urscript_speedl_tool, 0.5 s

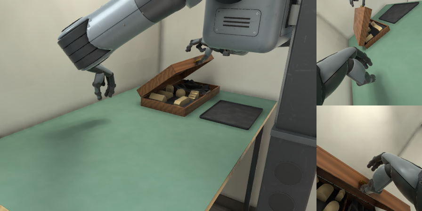R 178 215 1298, -60 71 37, -60 -70 38, 60, tips 17 8 124, 27 85 125, 6 85 125, -13 40 67. L -193 323 983, 0 100 -1, -54 0 -84, 30, tips 17 -24 123, 26 -70 125, 6 -70 125, -13 -40 67. Base. Camera 1224, 1 34 94, 100 -4 0

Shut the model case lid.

speedl(in_tool([-0.001, -0.017, 0.001, -0.01, 0.00, 0.00]), a=5) # right
rq_move(105) # right
set_thumb([0.000, 0.000, 0.000]) # right
set_index([0.000, 0.000, 0.000]) # right
set_middle([0.000, 0.000, 0.000]) # right
set_ring([0.000, 0.000, 0.000]) # right
speedl(in_tool([0.000, 0.000, 0.000, 0.00, 0.00, 0.00]), a=5) # left
rq_move(177) # left
set_thumb([0.000, 0.000, 0.000]) # left
set_index([0.000, 0.000, 0.000]) # left
set_middle([0.000, 0.000, 0.000]) # left
set_ring([0.000, 0.000, 0.000]) # left
set_base([0.000, 0.000, 0.000])
